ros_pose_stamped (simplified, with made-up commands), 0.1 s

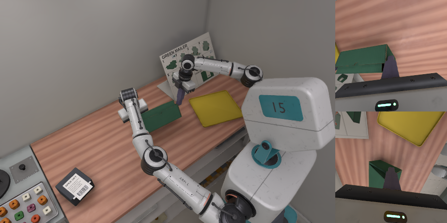R 602 -143 151, 5 15 -99, -98 18 -2, 0. L 650 117 151, 12 -16 -98, 26 96 -13, 0. Base. Camera 2 571 1108, 47 -48 -74, -72 -69 0
right_pose: {position: {x: 0.6022, y: -0.1428, z: 0.1515}, orientation: {x: -0.640, y: 0.764, z: 0.043, w: 0.068}}
right_gripper: {position: 0.0000}
left_pose: {position: {x: 0.6496, y: 0.1174, z: 0.1506}, orientation: {x: 0.125, y: 0.987, z: -0.073, w: 0.068}}
left_gripper: {position: 0.0000}
base: {forward: 0.0000, left: 0.0000, turn_left: 0.000}

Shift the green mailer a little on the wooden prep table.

right_pose: {position: {x: 0.5874, y: -0.1378, z: 0.1458}, orientation: {x: -0.639, y: 0.763, z: 0.006, w: 0.096}}
left_pose: {position: {x: 0.6338, y: 0.1187, z: 0.1460}, orientation: {x: 0.132, y: 0.981, z: -0.084, w: 0.119}}
base: {forward: -0.0001, left: 0.0001, turn_left: 0.000}
